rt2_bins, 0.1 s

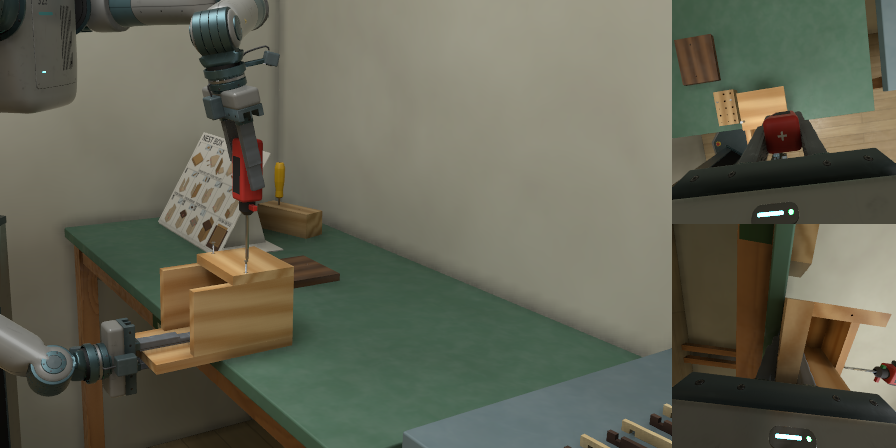R 448 -196 10, 80 60 0, 0 0 100, 18. L 553 -203 326, 19 15 -97, 61 -79 0, 42. Base. Camera 812 -1563 599, -8 97 -25, 100 9 3

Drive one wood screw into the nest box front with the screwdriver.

0 128 128 128 128 128 128 255 128 128 126 128 128 128 193 128 128 128
